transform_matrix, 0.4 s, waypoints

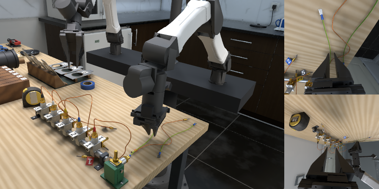R 512 -90 142, 55 56 -62, -72 70 -1, 25. L 521 281 24, 12 4 -99, -29 96 1, 15. Camera 1013 584 419, -74 -52 -43, -60 80 6
right matrix: -0.427 -0.719 0.549 0.512 -0.447 0.695 0.563 -0.090 -0.786 -0.005 -0.618 0.142; gripper: 0.025
left matrix: -0.948 -0.293 0.124 0.521 -0.290 0.956 0.044 0.281 -0.131 0.005 -0.991 0.024; gripper: 0.015

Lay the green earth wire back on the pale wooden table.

right matrix: -0.427 -0.719 0.548 0.512 -0.448 0.695 0.563 -0.090 -0.785 -0.005 -0.619 0.142
left matrix: -0.962 -0.243 0.127 0.523 -0.241 0.970 0.036 0.282 -0.132 0.004 -0.991 0.013
